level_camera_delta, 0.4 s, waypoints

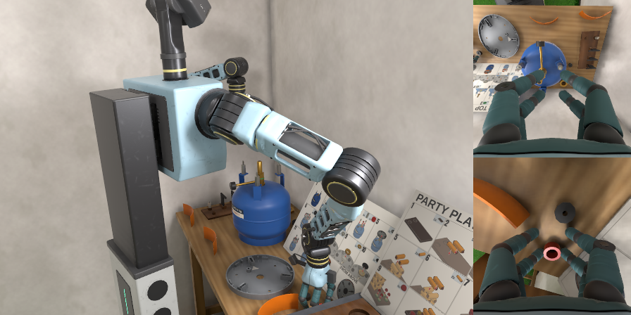R 185 749 940, 0 100 0, 66 0 75, 38, tips 19 -27 131, 19 27 131, -19 20 130, -19 -20 130. L -11 350 1402, -1 100 -1, -34 0 94, 23, tips 19 19 131, 19 -19 131, -19 -19 131, -19 19 131. Base. Camera 1466, -2 31 95, 100 5 0

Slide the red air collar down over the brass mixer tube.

R500459513500502499500t500500500i500500500m500492497r500508497 L500500500500500500501t500500500i500500500m500500500r500500500
